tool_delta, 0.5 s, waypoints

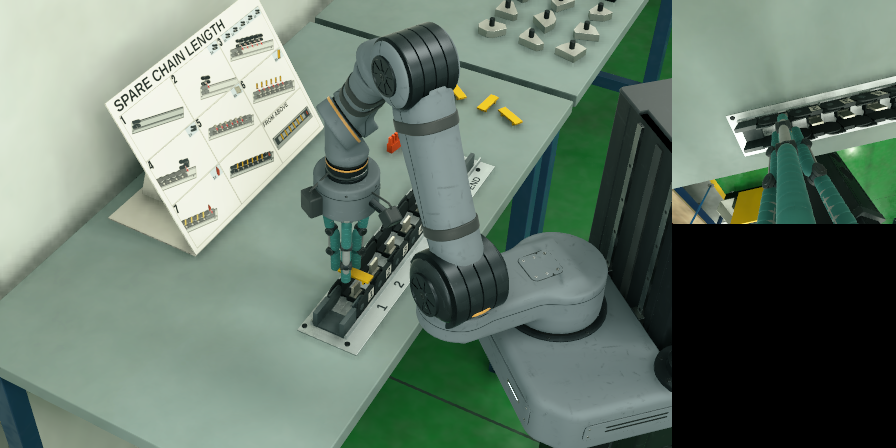R 13 1209 1242, 0 100 0, 0 0 100, 21. Base. Camera 1272, 0 67 74, 100 0 0

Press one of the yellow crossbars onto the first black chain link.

R499499521498502498491 B500500500
